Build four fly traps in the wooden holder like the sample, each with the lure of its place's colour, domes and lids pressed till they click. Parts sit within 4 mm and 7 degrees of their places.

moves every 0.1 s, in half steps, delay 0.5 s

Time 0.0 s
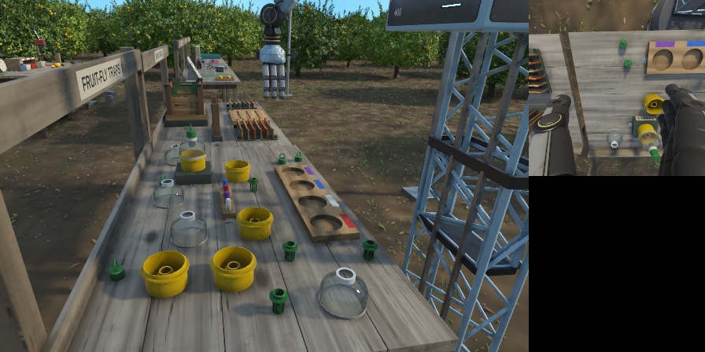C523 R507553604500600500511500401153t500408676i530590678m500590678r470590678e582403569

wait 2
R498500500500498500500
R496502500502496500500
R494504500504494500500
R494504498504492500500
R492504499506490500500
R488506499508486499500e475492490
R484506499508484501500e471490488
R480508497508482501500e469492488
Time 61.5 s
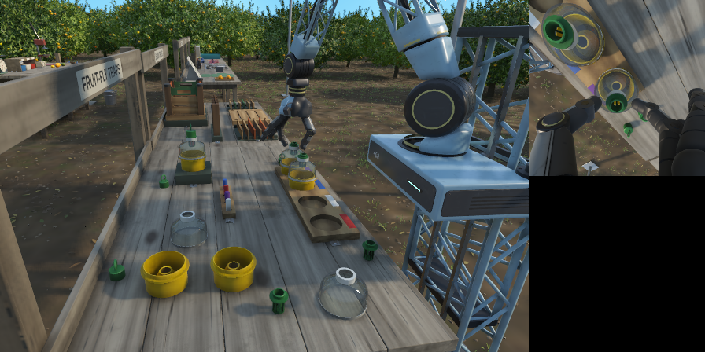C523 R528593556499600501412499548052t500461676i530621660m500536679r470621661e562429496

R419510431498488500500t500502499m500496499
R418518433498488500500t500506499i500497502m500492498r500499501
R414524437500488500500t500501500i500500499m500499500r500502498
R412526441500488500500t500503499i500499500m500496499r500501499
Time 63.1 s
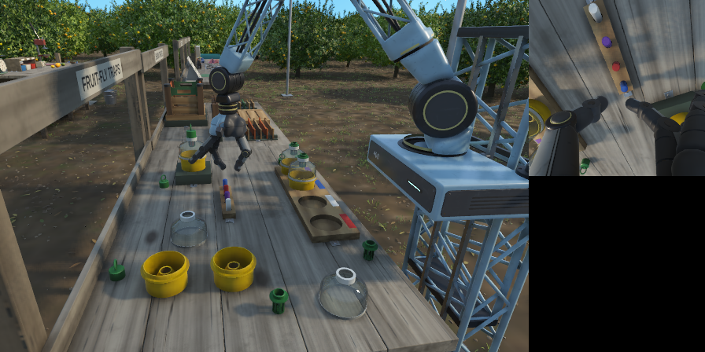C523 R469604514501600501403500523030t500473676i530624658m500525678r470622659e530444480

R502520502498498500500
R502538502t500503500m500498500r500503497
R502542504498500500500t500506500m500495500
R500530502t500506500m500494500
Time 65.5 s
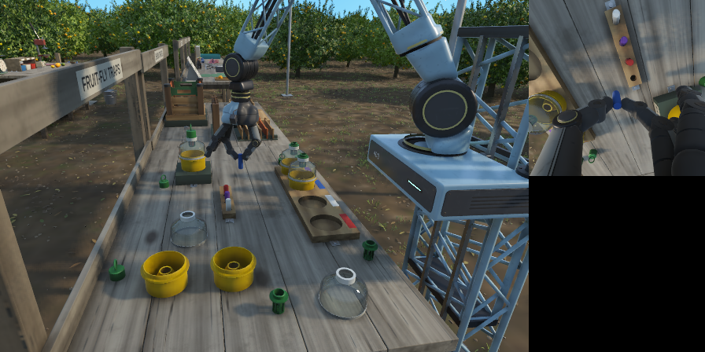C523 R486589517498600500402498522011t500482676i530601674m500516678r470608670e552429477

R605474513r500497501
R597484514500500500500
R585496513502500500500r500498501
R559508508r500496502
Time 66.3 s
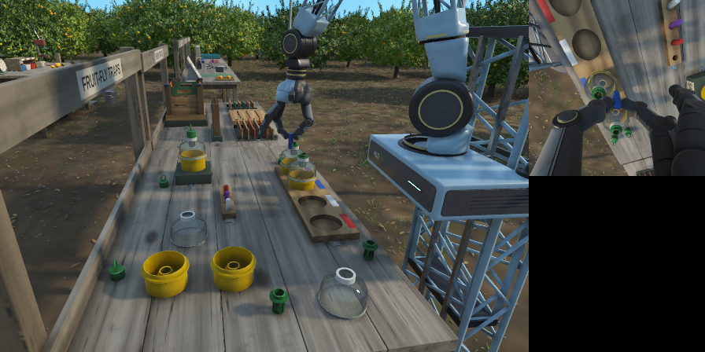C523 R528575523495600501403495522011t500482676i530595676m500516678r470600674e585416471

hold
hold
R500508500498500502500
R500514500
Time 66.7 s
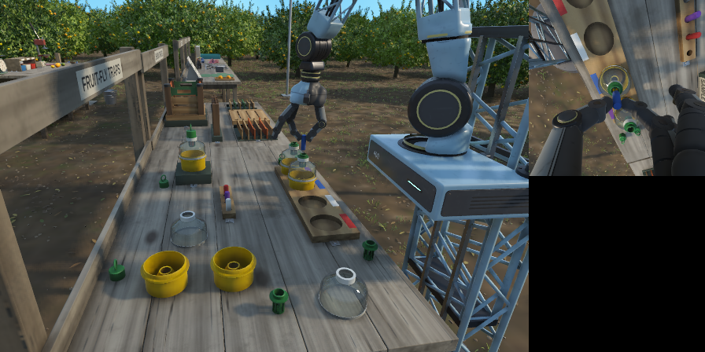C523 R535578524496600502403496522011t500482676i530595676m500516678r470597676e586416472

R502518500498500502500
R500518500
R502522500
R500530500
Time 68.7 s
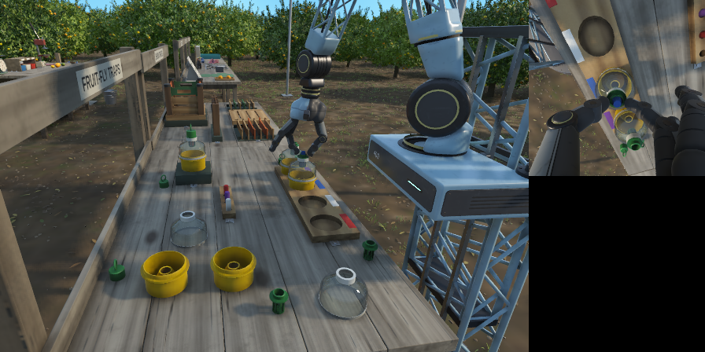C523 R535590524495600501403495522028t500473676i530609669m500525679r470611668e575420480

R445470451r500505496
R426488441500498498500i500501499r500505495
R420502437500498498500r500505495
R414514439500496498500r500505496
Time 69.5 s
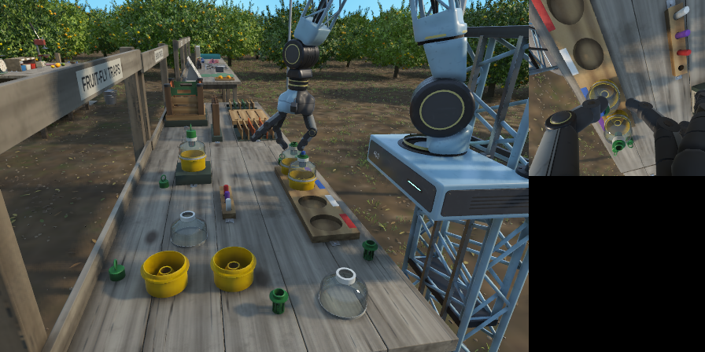C523 R520583511496600501402496521029t500473676i530624657m500525679r470620661e575419471

R409540460500496498500
R410544466
R412548470498498500500
R422548475
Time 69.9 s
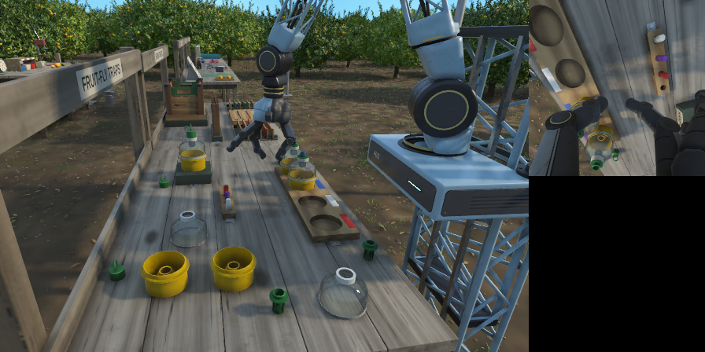C523 R502588500498600501402498519029t500473676i530624657m500525679r470624657e561423469

R435546482500498500500
R455540489
R474534494
R490520499
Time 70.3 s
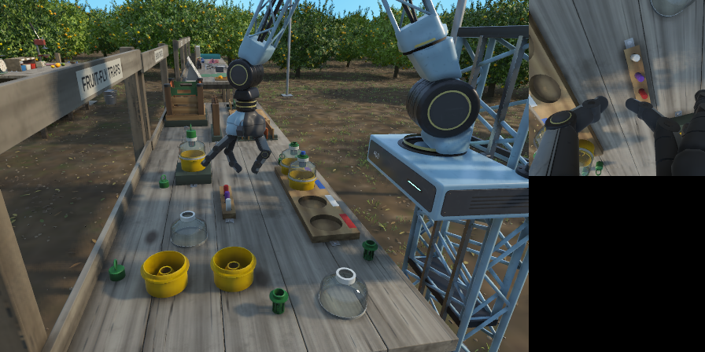C523 R483597492500600500401500517029t500473676i530624657m500525679r470625657e543432468

R498506500
hold
R500498500
R500502500
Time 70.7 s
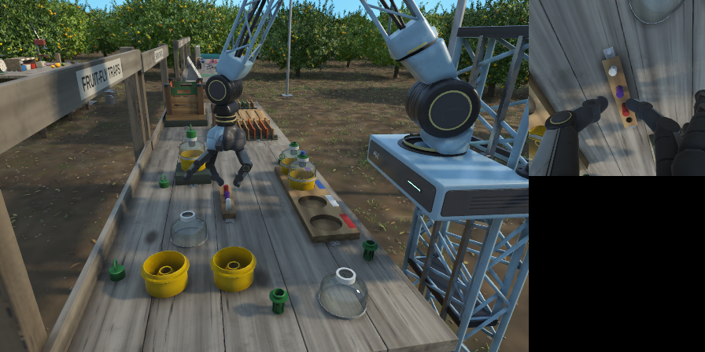C523 R473606489501600500401501516029t500473676i530624657m500525679r470625657e532440467

R500518502
R500534504498500502500t500502500m500497500
R500538504t500506500m500494500
R500528502m500494500
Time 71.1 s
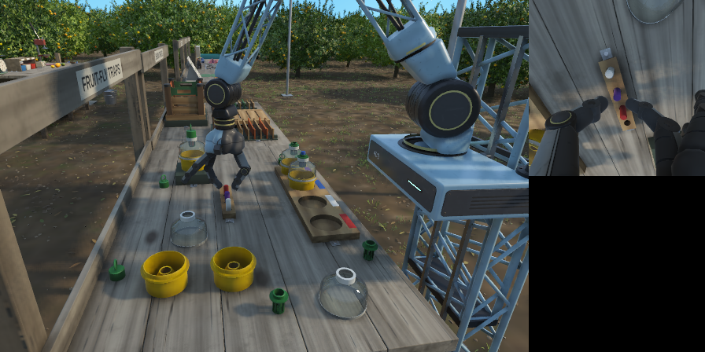C523 R472607489500600500401500516029t500473676i530624657m500525679r470625657e531441467

R500514498t500506500m500493500
Rt500506500m500493500
Rt500506500m500493500
R502500500t500506499m500497499
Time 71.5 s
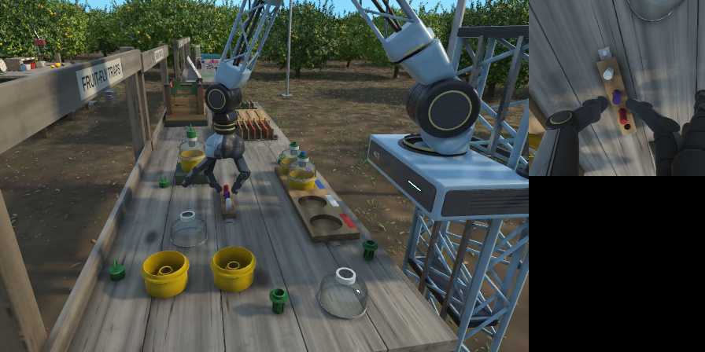C523 R472612490500600500401500516026t500474676i530624657m500523679r470625657e528444470

Rt500503498i500499501m500494497r500499501
Rt500505497i500495504m500489495r500495505
R500498500i500493506m500488495r500493506
R500478500i500492506m500489496r500492507
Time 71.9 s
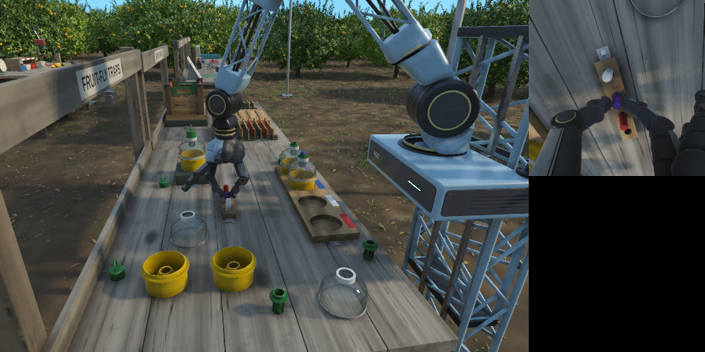C523 R472614489499600499401500516013t500481676i530624657m500517679r470625657e527445470

R500454504t500506498i500492506r500490508
R513432517i500492506r500493505
R530422534i500492505r500494504
R547422553500500502500i500492505
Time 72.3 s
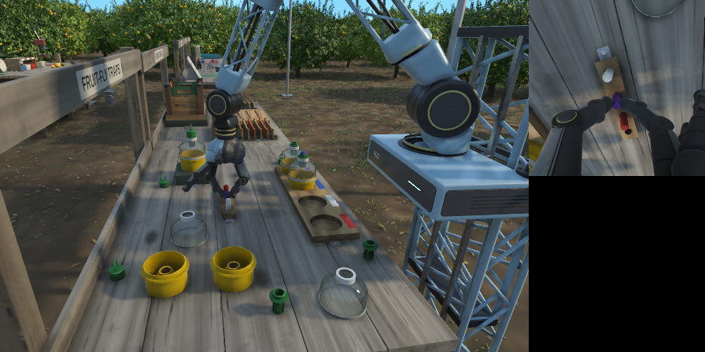C523 R472614489499600499401500516011t500481676i530620660m500516678r470621661e527445470

R558430568i500492505r500496503
R565440576i500492505r500495503
R567448580i500492504
R571454580502500500500i500491504r500499500
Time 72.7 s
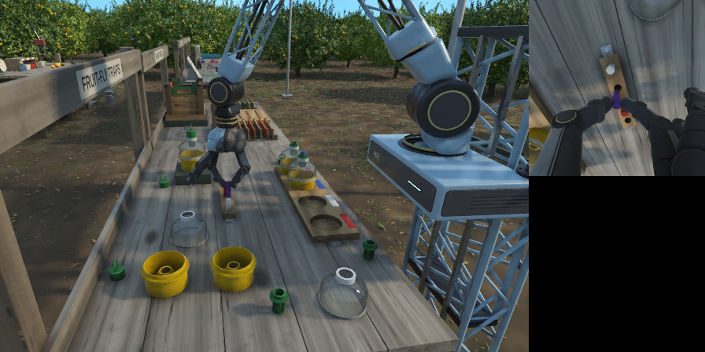C523 R475602493499600500401499516011t500481676i530611667m500515678r470610669e536437470

R573458581i500493503r500498501
R573462583r500497502
R574466585
R572470586502500500500
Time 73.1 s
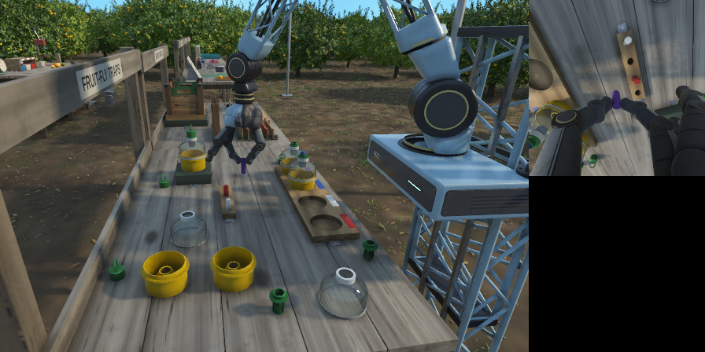C523 R488589508498600500401498516011t500481676i530601673m500515678r470605672e552428475

R574472585r500499500
R576476585r500501499
R576482587502500500500
R569490582r500498501
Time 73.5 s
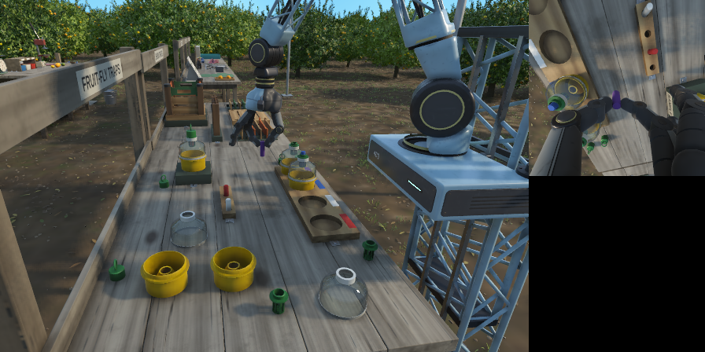C523 R503581526497600500401497516011t500481676i530595676m500515678r470602673e564423479

R561496570502502502500
R543508551
R528516532
R513514513
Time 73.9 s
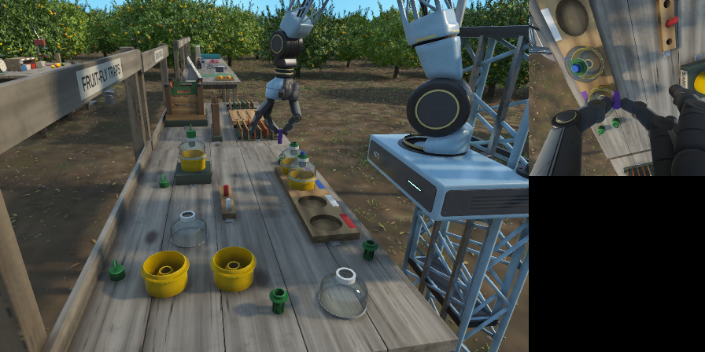C523 R519576544496600501401496515011t500481676i530595676m500515678r470602673e573422483

R504506504
hold
hold
R500508500
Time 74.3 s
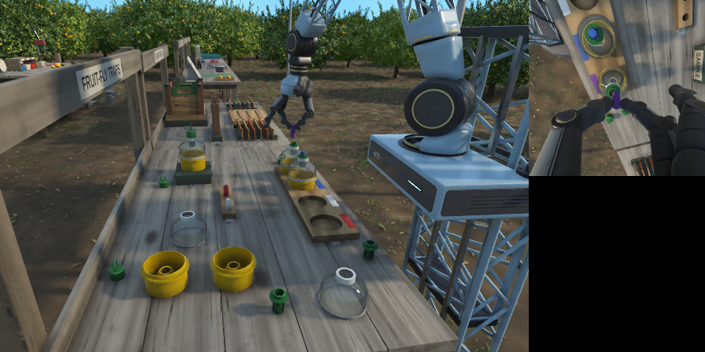C523 R528577555495600502401495516011t500481676i530595676m500515678r470600675e574422489

R500514500
R500518498
R500518500
R500522500
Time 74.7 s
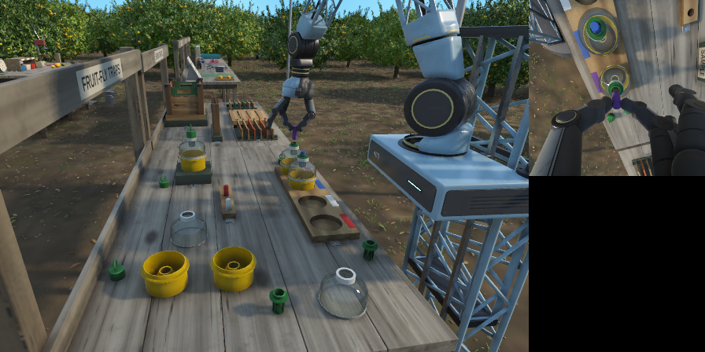C523 R529577556495600502401495516011t500481676i530595676m500515678r470599675e574423489

R500530500
R500536500
R500534500t500504499m500493498r500499500
R500524500t500501499m500497499
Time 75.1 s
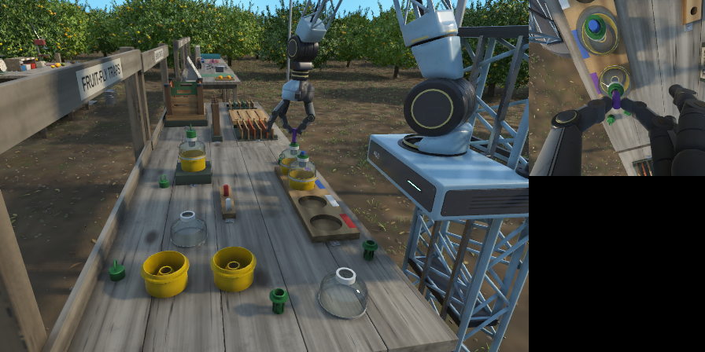C523 R529581556496600502401495516011t500481676i530595676m500515678r470599675e572424491

R500514500t500499500m500501500r500501500
R502506500r500501500
R502502498t500499500m500501500
Rt500499500
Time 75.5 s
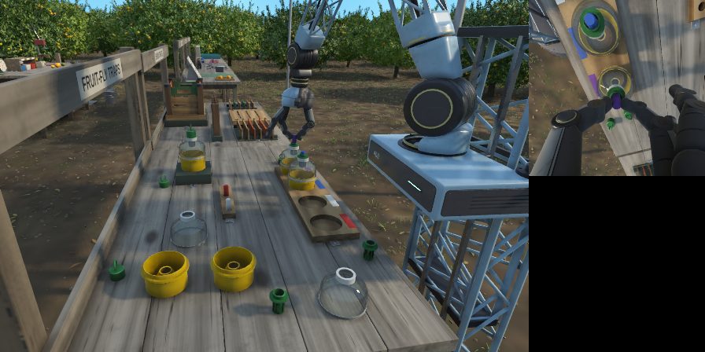C523 R529588556496600502401495516011t500481676i530595676m500516678r470599675e569426495

Rt500497500i500502499m500503500r500501499
Rt500492500i500511495m500508499r500509494
Rt500493500i500516491r500514491
Rt500496500i500517490r500519487
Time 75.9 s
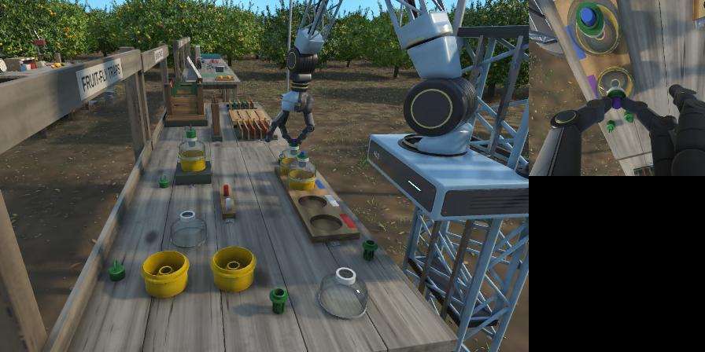C523 R529590556496600502401495516014t500480676i530595676m500517679r470600675e568427496

Ri500516489m500502500r500515489
Ri500512492r500511491
Ri500509493r500507495
Ri500506495
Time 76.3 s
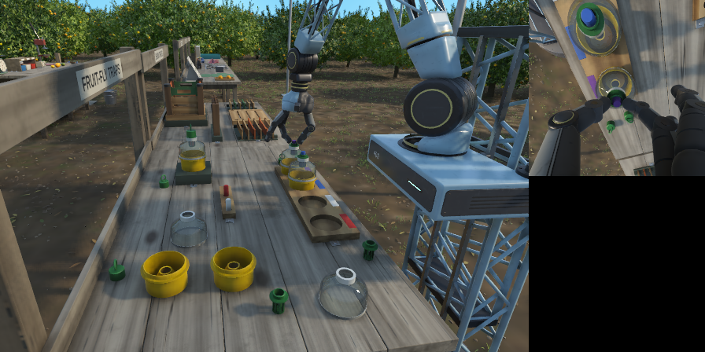C523 R529590556496600502401495516026t500474676i530604672m500523678r470607670e568427496

Ri500504496
hold
hold
R503490514500502500500
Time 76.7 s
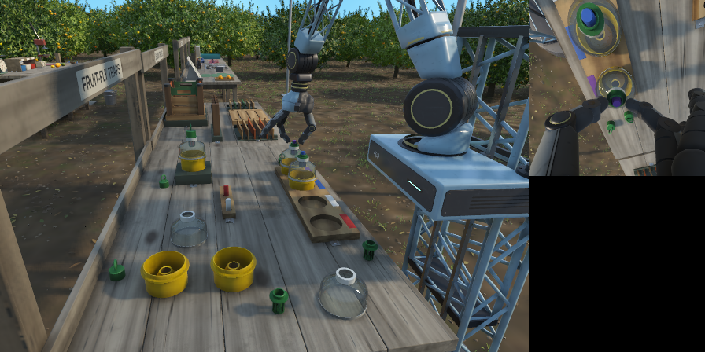C523 R529589556496600502401495516029t500473676i530620661m500525678r470622659e568427496

R506482532498504498500t500498500m500502500
R512488555498510498500t500494500m500506500
R515504573500514498500t500491500m500509500
R517518585500514498500
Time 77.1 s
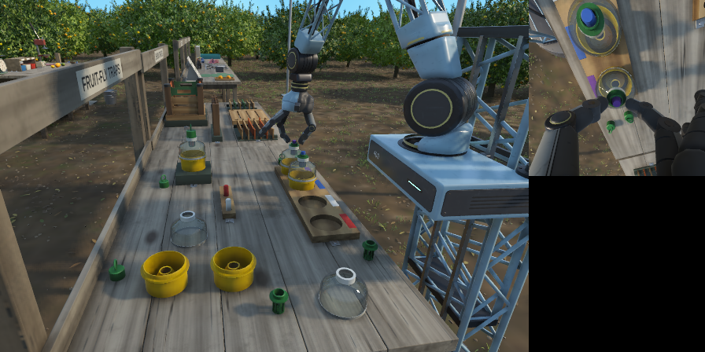C523 R529589556496600502401495516029t500473676i530624657m500525678r470624657e568427496

R518526589500514498500e470536556
R518534589500516498500
R515538585500516498500
R519542583500516498500
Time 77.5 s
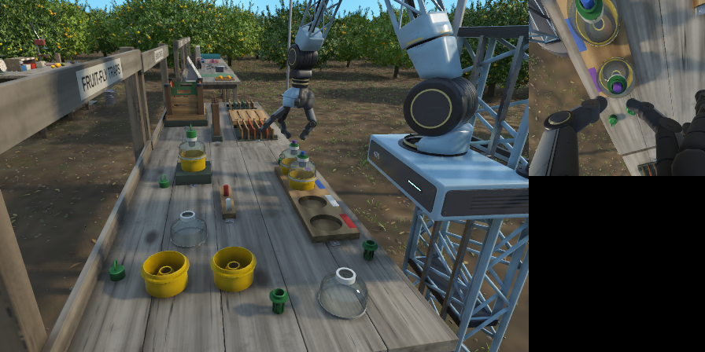C523 R531588566497600502403496522038t500469676i530624657m500530678r470624657e567429500

R519546581500514498500
R514550569500512498500
R510548556502510500500
R508540536502506500500
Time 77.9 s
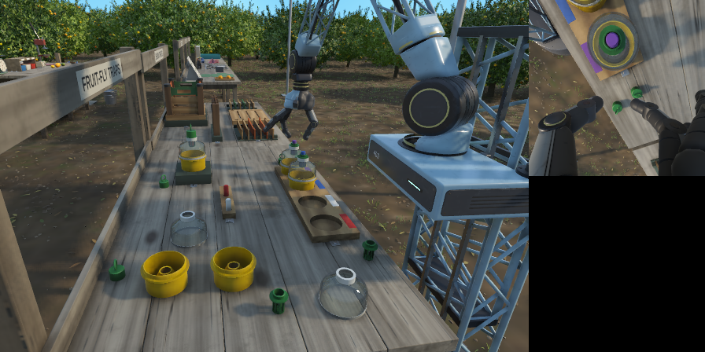C523 R534594584499600501406499533047t500464676i530624657m500534678r470624657e561437513

R505530518
R500518506
hold
hold
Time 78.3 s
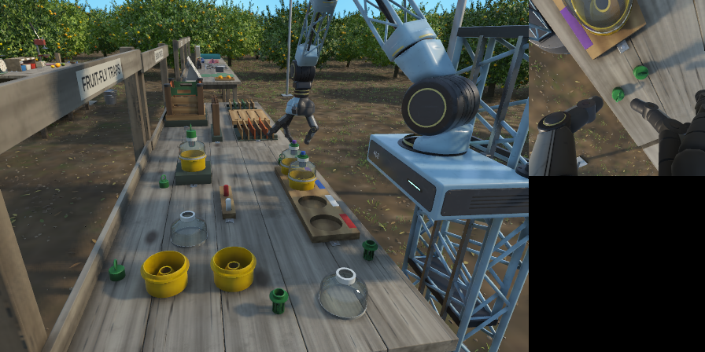C523 R538604599500600500409500542047t500464676i530624657m500534678r470624657e557448526

hold
R502520502
R502544502500502502500
R502558502
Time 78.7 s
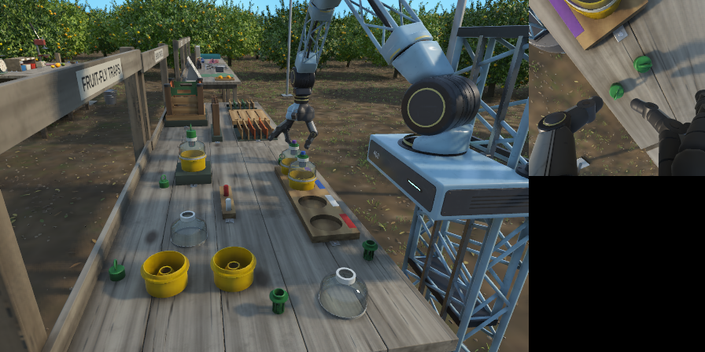C523 R538609602500600500409500542047t500464676i530624657m500534678r470624657e556451529

R502556500t500502500m500499500
R500542498t500505500m500495500
R500528498t500509500m500492500
R502512500t500511500m500489500
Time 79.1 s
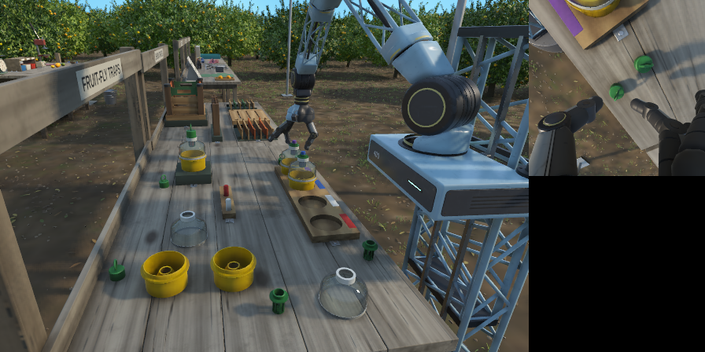C523 R538613602500600500410500543047t500464676i530624657m500534678r470624657e556453532

Rt500507500m500493500
R500500500t500508498i500499501m500488497r500498502
Rt500519492i500497503m500470487r500494505
Rt500530485i500494505m500455475r500493506
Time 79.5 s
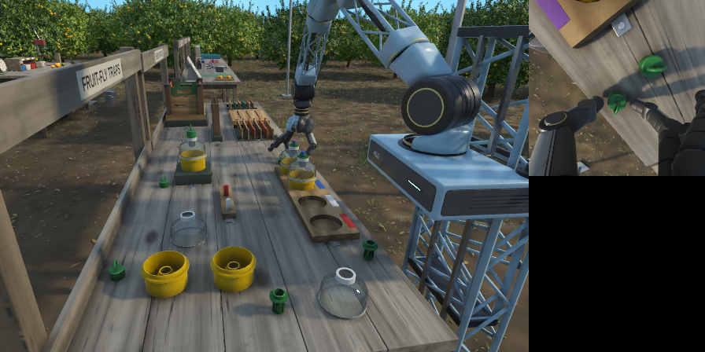C523 R538622602499600500410499543039t500468676i530624657m500530678r470624657e554459537

Rt500531485i500492506m500454474r500492506
R500496498500498500500t500531485i500492506m500452473r500492506
R500478496i500492506r500492506
R499454490500494500500t500530486i500492505r500492505
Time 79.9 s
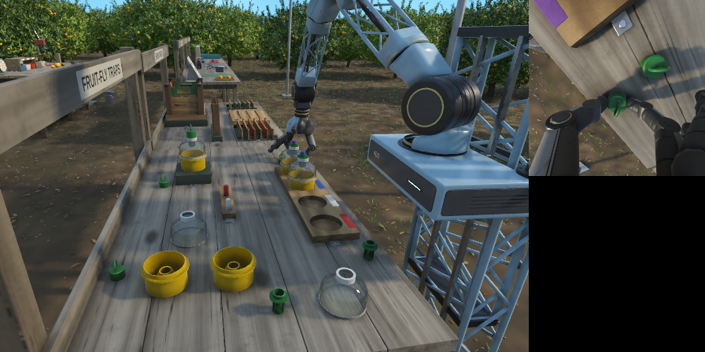C523 R539623602499600500410499543027t500474676i530623657m500524678r470622659e554459537

R494430476500486500500i500492505r500492505
R491416460500478500500i500492505r500492505
R487414449500470500500i500494504r500492505
R486418441500464500500i500494504r500493504
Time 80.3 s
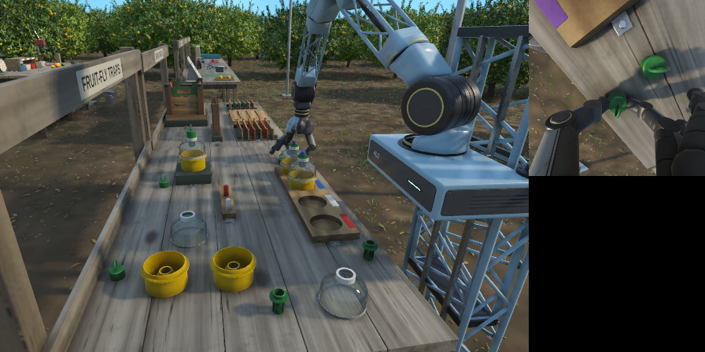C523 R539621602499600500409499542026t500476674i530614665m500524677r470613667e555458536

R486426437500462500500i500493504r500496502
R486434435498462500500i500493504r500498501
R486442435498462500500i500493504r500498501
R484446435498462500500
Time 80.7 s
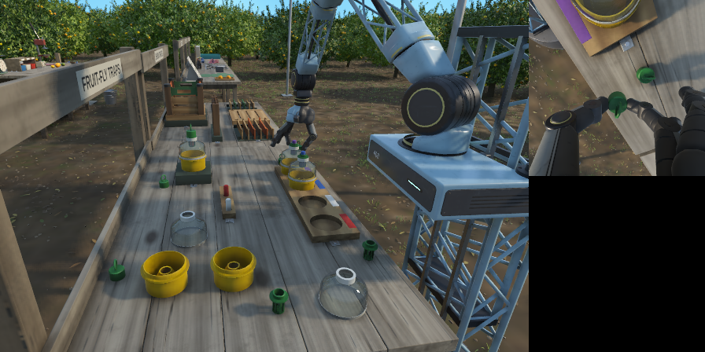C523 R537605594499600501404499529026t500476674i530605670m500524677r470603673e560446525

R484452435498462502500
R486458437498462502500
R488464437498464500500
R486470439498464500500
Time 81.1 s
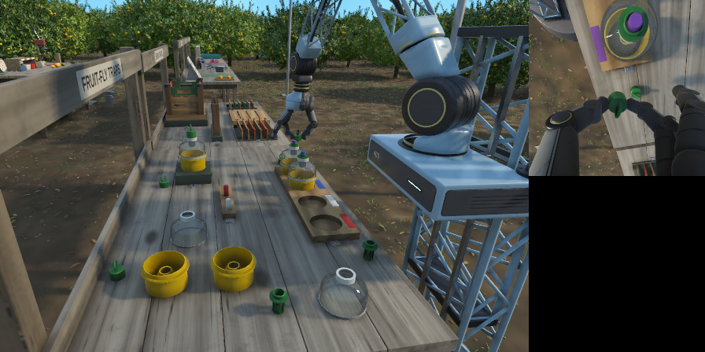C523 R534591581498600501400498501026t500476674i530598675m500524677r470599675e567434512

R486484443498466500500
R489498451498470500500
R492514466500480500500
R495522480500488500500
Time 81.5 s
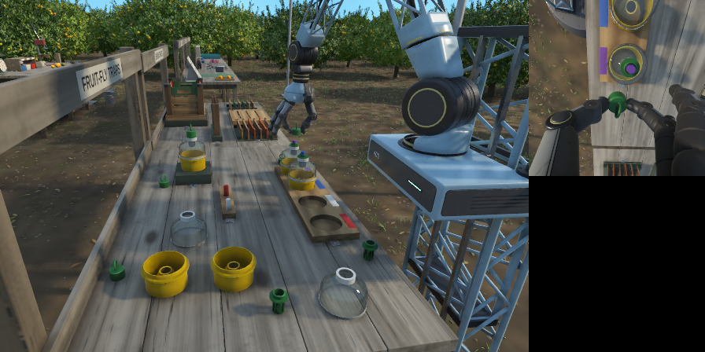C523 R531582568497600500404497474026t500476674i530595676m500524677r470598675e573427502

R499516492
R500506498
hold
hold
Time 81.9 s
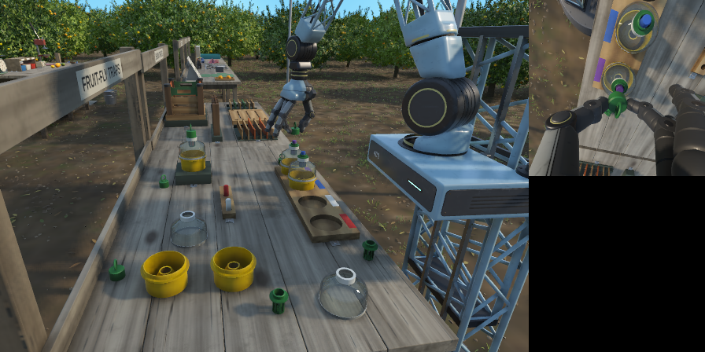C523 R529581557497600499411497454026t500476674i530595676m500524677r470598675e576424497

R502512500498506504500
R506524500497510508500
R506528500497508508500
R502524498
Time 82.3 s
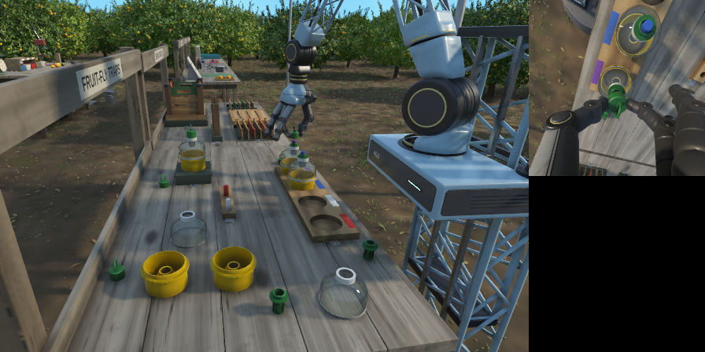C523 R529583556497600499412497452026t500476674i530595676m500524677r470598675e575425498

R498522498
R500522500
R500522500
R500522500
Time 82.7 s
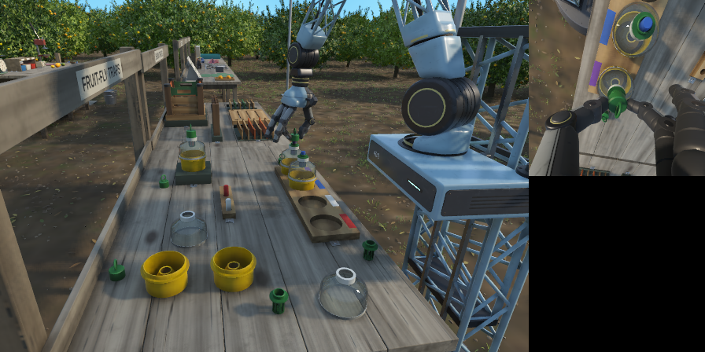C523 R529587556493600497410493457026t500476674i530595676m500524677r470598675e575426501

R500522500
hold
hold
R500508500t500515494m500473490
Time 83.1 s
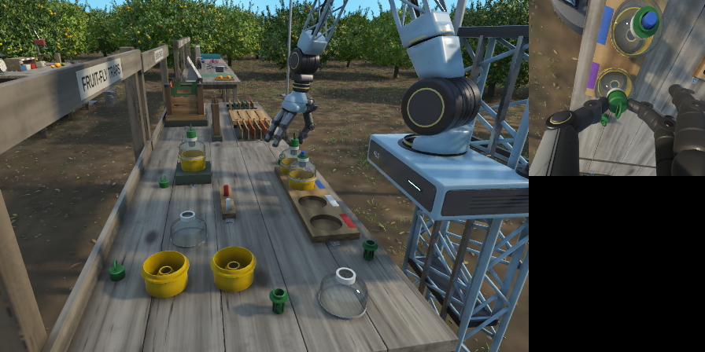C523 R529590556493600498410492457025t500476674i530595676m500525677r470598675e574427504

R500500498t500499500m500499500
R500498500m500499500
Rm500500499
Rt500500499m500499500
Rm500500499
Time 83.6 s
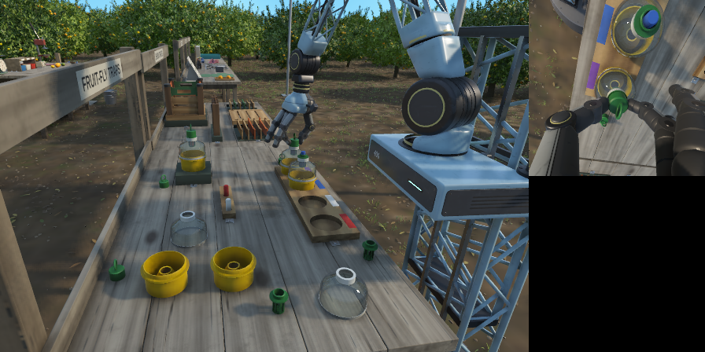C523 R529591556492600498410492457026t500476674i530595676m500525677r470598675e574428504

Rt500496500i500502499m500504500r500502499
Rt500491501i500515492m500507500r500514492
Rt500489502i500519489m500507501r500516490
Rt500493502i500518489m500504501r500515490
R500490498i500515489m500501500r500512491
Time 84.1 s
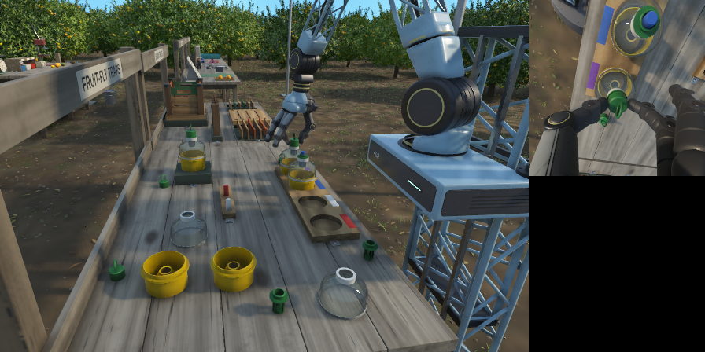C523 R529590556493600497410492457031t500474674i530595676m500528678r470598675e574427503

R500470500i500512491r500511491
R498444498i500508493r500509493
R490420497500502500500i500505496
R469416492500510498500
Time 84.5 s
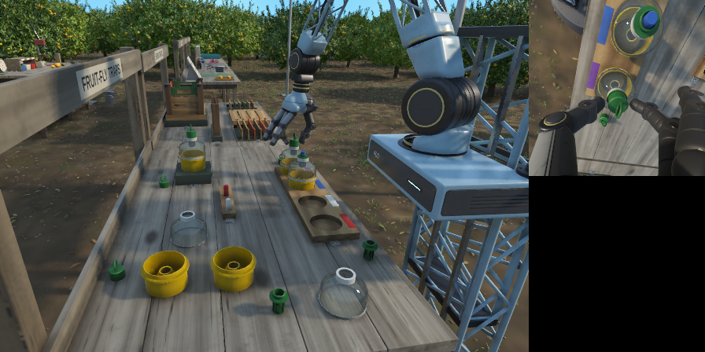C523 R529590556493600497410492457046t500465675i530612667m500534678r470612667e574427503

R441426486500522498500
R415444481500532498500
R402458478500536498500
R400470476500536498500
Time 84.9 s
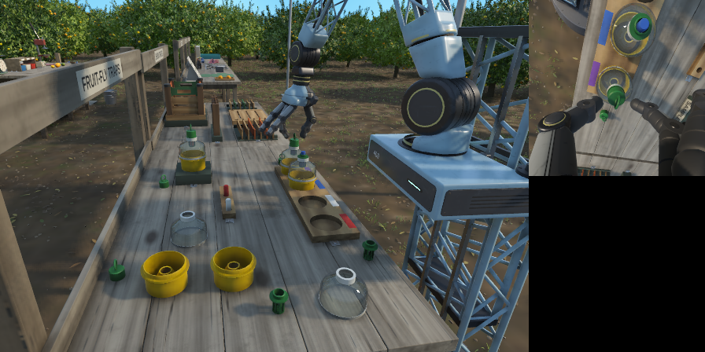C523 R528580556492600498410492457047t500464676i530623658m500534678r470624657e579423496

R398478476500536498500
R398484476500536498500
R400488476500538498500
R400492476500538500500
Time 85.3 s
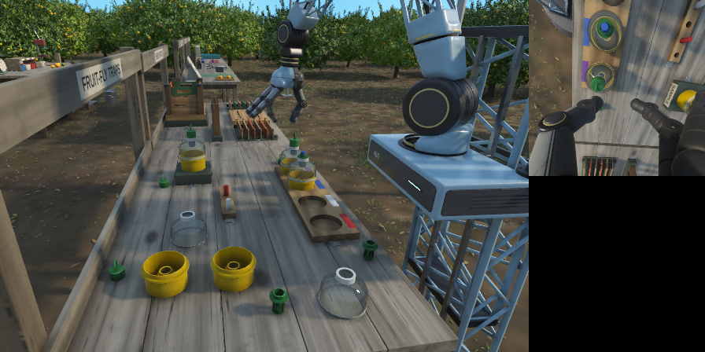C523 R513567552494600499403494476047t500464676i530625657m500534678r470624657e576422489

R398496474500536500500
R400500476500536500500
R400504476500536500500
R400508476500536500500
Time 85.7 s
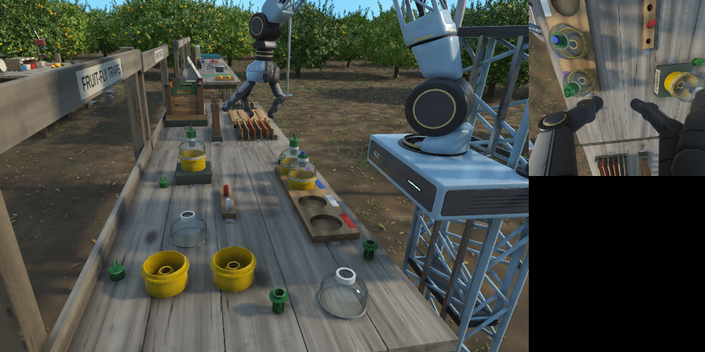C523 R492563547496600501400496503047t500464676i530625657m500534678r470624657e566425487

R398512476500536500500
R398518476500538500500
R400524476500538500500
R400530476500536500500
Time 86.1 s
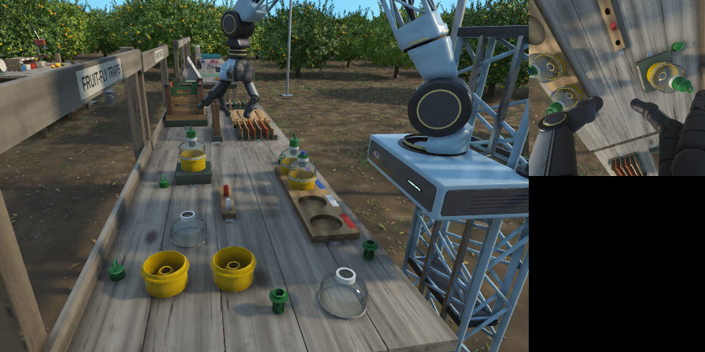C523 R471563542497600501404497529047t500464676i530625657m500534678r470624657e553430486

R400536476500536500500
R402542478500536500500
R406550478500534500500
R413562480500532502500
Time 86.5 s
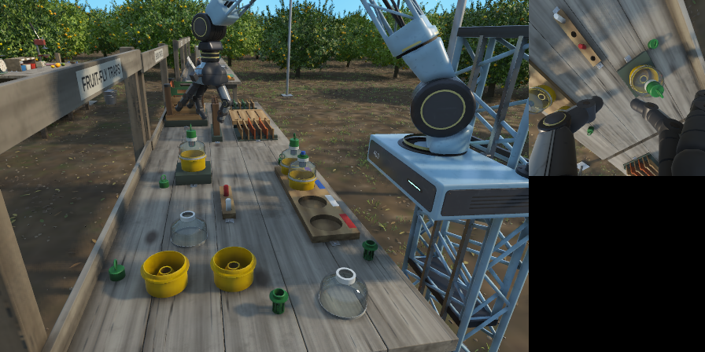C523 R450566537499600502416498554047t500464676i530625657m500534678r470624657e537439484

R419572483500530502500
R429582484498526502500
R441590488498522502500
R457594491500516502500
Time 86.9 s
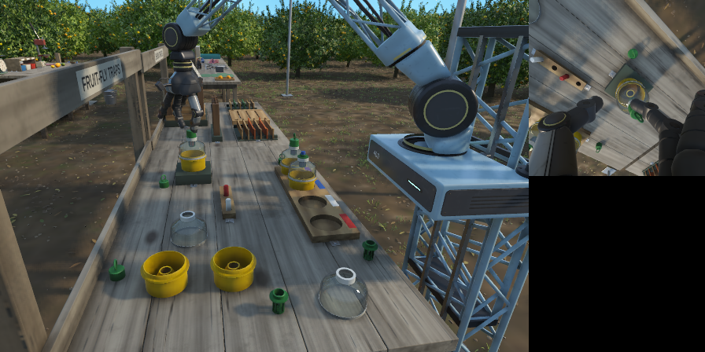C523 R430575532500600501433499574047t500464676i530625657m500534678r470624657e520453482

R472590494500510502500
R486576497
R494556500500502502500
R500534500
